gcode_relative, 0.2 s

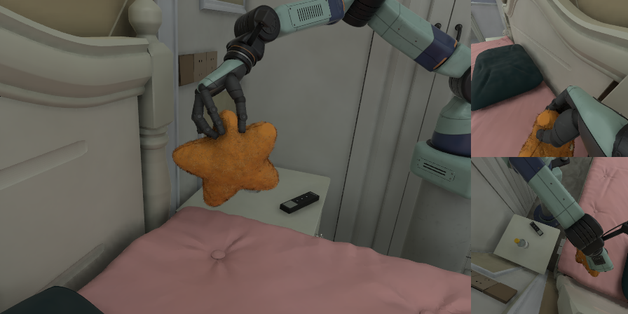R 17 730 361, -52 -1 -85, 9 99 -7, 29, tips 17 14 125, 21 54 127, 3 63 128, -12 69 121, -27 83 109. Camera -541 962 543, 84 -39 -37, -40 -91 5

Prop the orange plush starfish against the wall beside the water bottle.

G91 G1 X5.8 Y-5.5 Z11.7 A0.2 B-0.3 C-2.1 S14.2
M100 (thumb) 0.0 -1.3 0.0
